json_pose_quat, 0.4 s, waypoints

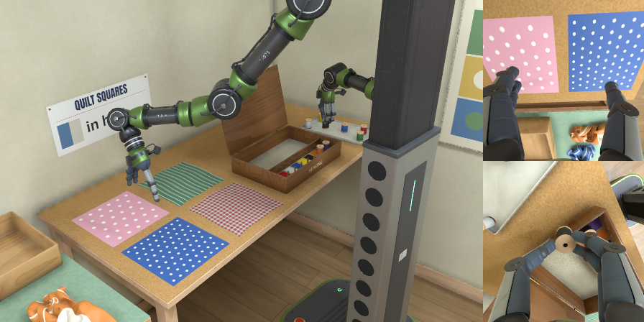R 409 -300 145, 1 -1 -100, -90 43 -1, 22, tips 0 -19 146, 12 20 147, -12 20 147. L 442 594 167, 0 0 -100, -100 0 0, 126, tips 0 75 145, 12 -74 147, -12 -74 147. Base. Camera -760 1213 965, 66 -58 -48, -67 -74 -4
{"right": {"position": [0.409, -0.300, 0.145], "rotation": [0.000, 0.535, -0.845, 0.005], "gripper": 0.022, "thumb": [0.000, -0.019, 0.146], "index": [0.012, 0.020, 0.147], "middle": [-0.012, 0.020, 0.147]}, "left": {"position": [0.442, 0.594, 0.167], "rotation": [0.001, 0.707, -0.707, 0.000], "gripper": 0.126, "thumb": [0.000, 0.075, 0.145], "index": [0.012, -0.074, 0.147], "middle": [-0.012, -0.074, 0.147]}, "base": [0.000, 0.000, 0.000]}

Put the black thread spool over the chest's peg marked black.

{"right": {"position": [0.351, -0.159, 0.144], "rotation": [-0.001, 0.675, -0.737, 0.002], "gripper": 0.007, "thumb": [0.000, -0.009, 0.142], "index": [0.012, 0.012, 0.144], "middle": [-0.012, 0.010, 0.144]}, "left": {"position": [0.442, 0.594, 0.168]}}
